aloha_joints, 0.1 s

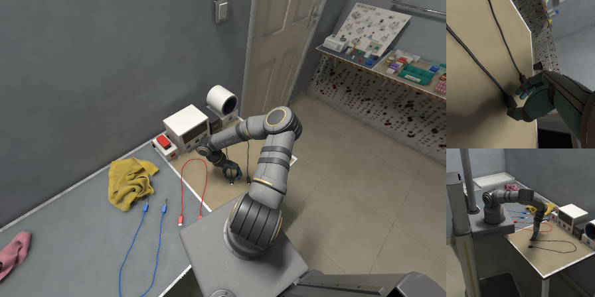R joints 58 70 56 117 102 -92 -20, 304 -99 28, -29 15 -94, -46 -89 0, 28, tips 12 19 104, 18 59 105, 4 60 106. Torso joints 569. Base. Head -30 54. Camera 3 121 771, 50 -29 -81, -50 -86 0
[1.012, 1.226, 0.978, 2.045, 1.787, -1.604, -0.357, 0.35, 0.012, 0.019, 0.104, 0.018, 0.059, 0.105, 0.004, 0.060, 0.106, 0.569, 0.000, 0.000, 0.000, -0.528, 0.947]

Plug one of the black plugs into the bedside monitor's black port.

[0.995, 1.259, 0.949, 2.026, 1.758, -1.587, -0.347, 0.22, 0.012, 0.025, 0.105, 0.018, 0.055, 0.105, 0.004, 0.054, 0.105, 0.569, 0.000, 0.000, 0.000, -0.526, 0.947]
